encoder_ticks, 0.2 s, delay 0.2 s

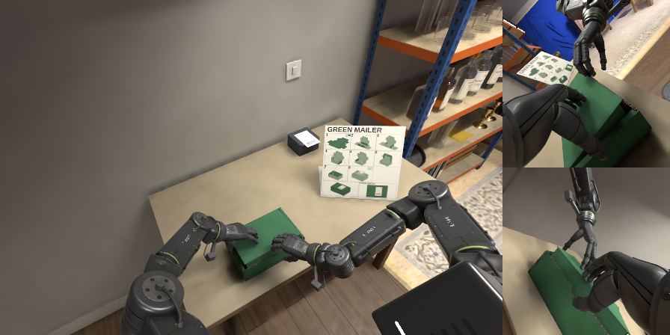R joints 71 45 -109 127 -15 -58 96, 471 -42 885, 45 24 -86, 76 40 51, 35, tips 12 15 104, 17 63 105, 3 63 105, -11 64 102, -25 66 92. L joints 96 21 -128 66 -14 50 86, 557 47 880, -2 -13 -99, 15 98 -13, 81, tips 10 7 104, 18 -86 105, 3 -85 105, -11 -85 103, -23 -84 88. Torso joints 712. Base. Camera 106 198 1672, 66 -31 -68, -48 -87 -8
2858,2561,811,3496,1878,1391,3136,35,12,15,104,17,63,105,3,63,105,-11,64,102,-25,66,92,3135,2289,593,2802,1884,2612,3028,81,10,7,104,18,-86,105,3,-85,105,-11,-85,103,-23,-84,88,712,0,0,2048

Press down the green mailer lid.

2918,2562,789,3451,2036,1446,3089,39,12,14,104,17,65,105,3,65,105,-11,66,102,-23,67,92,3166,2269,576,2825,1790,2602,3111,75,13,5,104,18,-81,105,3,-84,105,-11,-85,103,-23,-84,88,710,0,0,2048
